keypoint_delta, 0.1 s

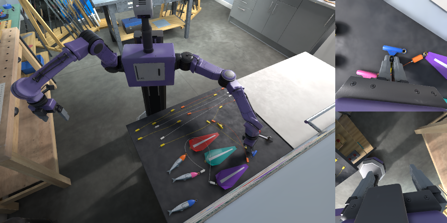R -561 661 441, 0 100 0, -100 0 -6, 94. L 517 915 381, 26 93 -25, -69 -1 -73, 11. Base. Camera 934, 0 81 59, 100 -1 0

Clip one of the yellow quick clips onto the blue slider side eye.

R505500495498500501498499501 L502497498505502511491502496 B500500500
